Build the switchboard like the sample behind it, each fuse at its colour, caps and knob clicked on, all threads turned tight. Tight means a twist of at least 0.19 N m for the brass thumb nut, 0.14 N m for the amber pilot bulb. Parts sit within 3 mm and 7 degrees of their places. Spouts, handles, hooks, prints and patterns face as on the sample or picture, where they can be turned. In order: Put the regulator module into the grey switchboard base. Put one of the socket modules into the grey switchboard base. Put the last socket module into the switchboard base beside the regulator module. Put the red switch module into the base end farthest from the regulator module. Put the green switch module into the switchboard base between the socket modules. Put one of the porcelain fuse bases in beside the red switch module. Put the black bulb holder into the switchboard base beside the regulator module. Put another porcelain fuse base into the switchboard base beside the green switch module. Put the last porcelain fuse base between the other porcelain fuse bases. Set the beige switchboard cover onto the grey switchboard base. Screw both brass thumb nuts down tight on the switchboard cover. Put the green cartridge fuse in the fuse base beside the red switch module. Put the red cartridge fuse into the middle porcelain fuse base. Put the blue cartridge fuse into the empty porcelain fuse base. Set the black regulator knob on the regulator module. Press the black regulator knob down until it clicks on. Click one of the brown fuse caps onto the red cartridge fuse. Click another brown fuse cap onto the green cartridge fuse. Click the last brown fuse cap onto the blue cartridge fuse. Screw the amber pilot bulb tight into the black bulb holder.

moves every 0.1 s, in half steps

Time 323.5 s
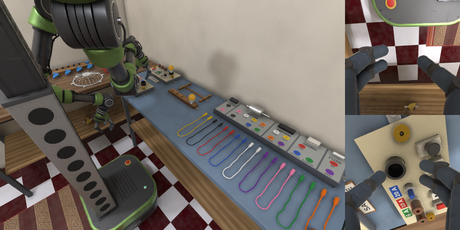C541 R447630500488599496410487459046t500468645i512531647m488531647e442593412 L384698442500600500416500446040t500529645i512472647m488472646e334597412

B500475500
L496504501 B500490500
hold
hold
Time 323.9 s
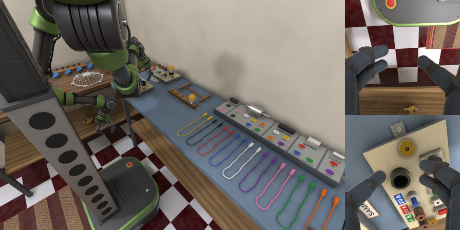C541 R449630497488599496410487459046t500468645i512531647m488531647e446593407 L386698439500600500416500446040t500529645i512472647m488472646e338597407

hold
hold
hold
hold
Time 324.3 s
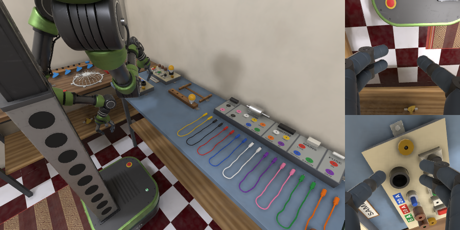C541 R449630497488599496410487459046t500468645i512531647m488531647e446593407 L386698439500600500416500446040t500529645i512472647m488472646e338597407

hold
hold
hold
hold
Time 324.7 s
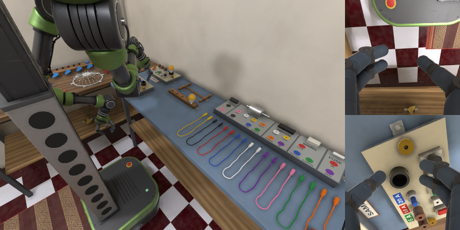C541 R449630497488599495410488459046t500468645i512531647m488531647e446593407 L386698439500600500416500446040t500529645i512472647m488472646e338597407

hold
R511500483
R522500468500502500500
R544500438500506500500
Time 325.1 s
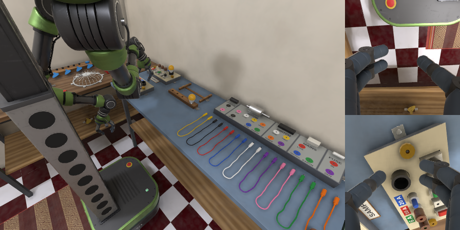C541 R451630495488599496409487459046t500468645i512531647m488531647e446594406 L386698439500600500416500446040t500529645i512472647m488472646e338597407

R564500411500508500500
R582502386500512500500
R595502370500514500500
R601504362499516498500
